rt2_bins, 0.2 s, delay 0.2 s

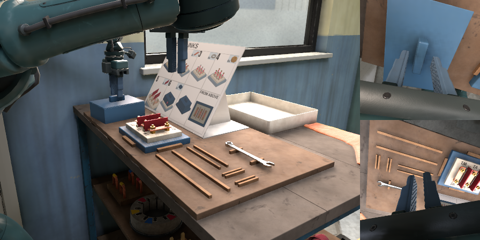R 430 -137 259, -1 -1 -100, -50 87 0, 13. L 463 342 104, 0 0 -100, 13 -99 0, 36. Base. Camera 79 -711 355, 50 81 -31, 85 -53 0

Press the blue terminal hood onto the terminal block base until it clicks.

0 128 128 128 128 128 128 226 128 128 126 128 128 128 171 128 128 128
